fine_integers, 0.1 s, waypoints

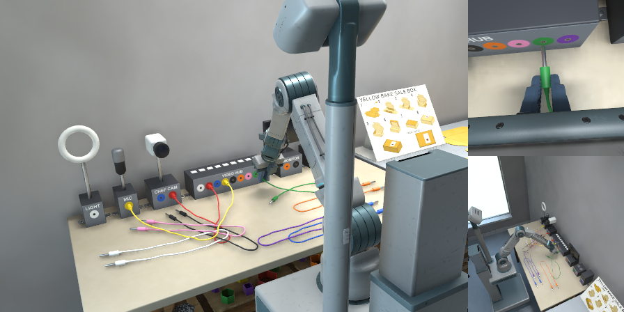R 682 -86 53, 50 0 -87, 0 -100 0, 13. Base. Camera -633 593 703, 86 -37 -35, -41 -91 -6
68173,-8624,5321,30345,55,8067,1259,0,0,0

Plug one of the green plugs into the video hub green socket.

68802,-8691,5321,30339,44,8085,34,25,0,-3
